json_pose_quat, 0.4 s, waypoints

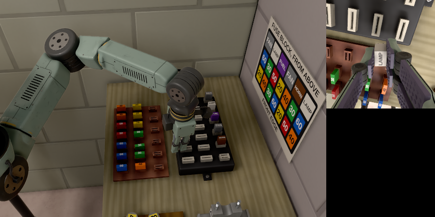R 683 111 101, -2 8 -100, 19 -98 -8, 16. Base. Camera 587 -424 823, 7 68 -73, 100 -9 1
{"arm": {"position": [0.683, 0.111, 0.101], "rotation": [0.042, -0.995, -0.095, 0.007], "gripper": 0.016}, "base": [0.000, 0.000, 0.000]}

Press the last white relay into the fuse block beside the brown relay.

{"arm": {"position": [0.776, 0.096, 0.108], "rotation": [0.018, -0.999, -0.048, 0.002], "gripper": 0.008}}
